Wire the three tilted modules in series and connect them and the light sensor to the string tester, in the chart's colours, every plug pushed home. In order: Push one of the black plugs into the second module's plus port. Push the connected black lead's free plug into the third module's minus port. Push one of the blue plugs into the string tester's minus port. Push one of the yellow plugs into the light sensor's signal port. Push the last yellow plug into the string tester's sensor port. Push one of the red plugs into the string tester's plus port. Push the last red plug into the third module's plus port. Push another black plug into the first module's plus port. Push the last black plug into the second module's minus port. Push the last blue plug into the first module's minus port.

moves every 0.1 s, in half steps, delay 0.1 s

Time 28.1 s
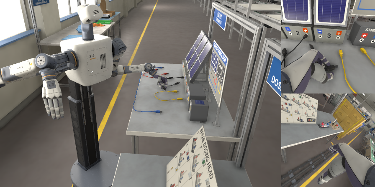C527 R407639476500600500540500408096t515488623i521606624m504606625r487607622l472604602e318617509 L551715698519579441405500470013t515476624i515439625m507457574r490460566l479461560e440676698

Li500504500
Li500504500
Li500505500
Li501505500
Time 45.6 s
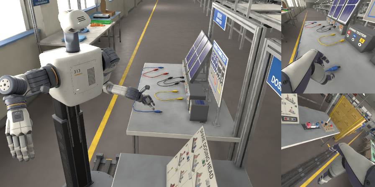C527 R401639412500600500540500408096t515488623i521606624m504606625r487607622l472604602e312616445 L523706599561579493489500401026t515481624i515425626m506457574r490460566l479461559e428678631

L530524511t500496500i500506500
L530530511t500496500i500506500
L523532507t500496500i500506500
L516532504t500496500i500506500e511504500
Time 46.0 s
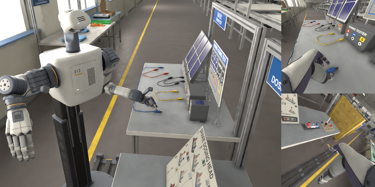C527 R401639412500600500540500408096t515488623i521606624m504606625r487607622l472604602e312616445 L528710601561579493489500401018t515477624i515432626m506457574r490460566l479461559e431679630

L506526502t500496500i500506500e506502500
L502520501t500496500i500506500e503500499
Lt500496500i500506500
Lt500496500i501507500
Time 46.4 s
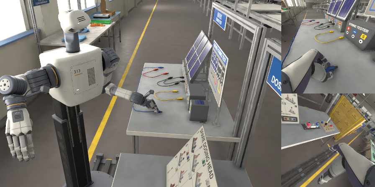C527 R401638412500600500540500408096t515488623i521606624m504606625r487607622l472604602e312617445 L529715601561579493489500401009t515472624i516439626m506457574r490460566l479461559e432680630

L500500500t500496500i501507500
Lt500499500i501503499
Lt501488497i502513495m500500499r500499499l500499499
Lt502477491i504523489m501500497r500500497l500500498
